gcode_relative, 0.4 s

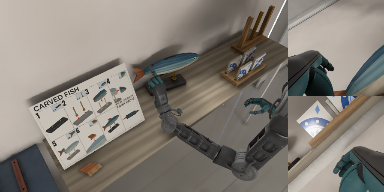R 171 -72 721, 70 68 -22, 70 -72 2, 51, tips 15 14 124, 21 79 126, 4 80 125, -13 80 121. L 598 281 954, 92 -38 -4, -1 6 -100, 71, tips 15 12 123, 15 -105 124, 6 -43 76, -10 -40 66. Base. Camera 157 923 1716, 40 -53 -75, -80 -61 0

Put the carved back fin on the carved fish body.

T1 G91 G1 X0.0 Y0.0 Z0.0 A0.0 B0.0 C0.0 S50.4
T2 G91 G1 X-2.0 Y17.0 Z3.5 A-2.9 B2.3 C2.9 S58.2
T2 M100 (thumb) -0.5 -12.7 0.8
T2 M100 (index) -1.5 9.7 1.4
T2 M100 (middle) -0.3 -0.4 -1.0
